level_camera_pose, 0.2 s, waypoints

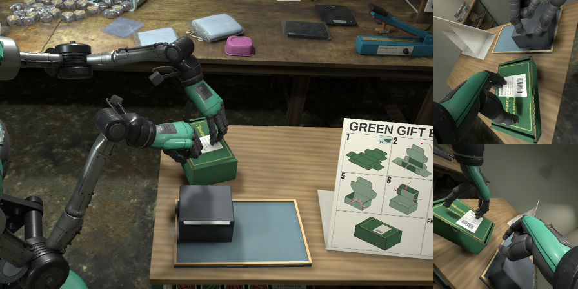R -26 686 779, 34 93 15, 87 -37 33, 5, tips 15 32 124, 16 62 125, 6 44 74, -10 40 66, -21 39 60. L -1 732 936, -7 99 10, -78 -12 62, 80, tips 15 1 125, 21 -94 125, 4 -94 125, -13 -95 121, -28 -96 107. Base. Camera 1639, 4 64 77, 100 -6 0
R494672445534593515587463533005t500500500i500500500m500500500r500500500l500500500 L500683484493599510422488562080t500500500i500500500m500500500r500500500l500500500 B500500500

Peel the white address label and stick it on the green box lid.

R496668434531595511590468530006t500499500i500499500m500500499r500500499l500499499 L500685484491599511422486561085i500501500m500492501r500501501 B500499500
